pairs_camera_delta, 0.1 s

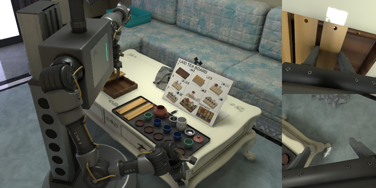R 203 374 1186, 49 71 51, -8 62 -78, 110. L -190 -144 2038, 0 84 55, 67 41 -63, 53. Base. Camera 1505, 0 -84 -54

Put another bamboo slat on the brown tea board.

R: position x=+0 y=+0 z=+0 | L: position x=+0 y=+7 z=+4 rotation rx=-0.1 ry=+0.0 rz=-0.1 grip=-8 | base forward=+0 left=+0 turn_left=+0.0
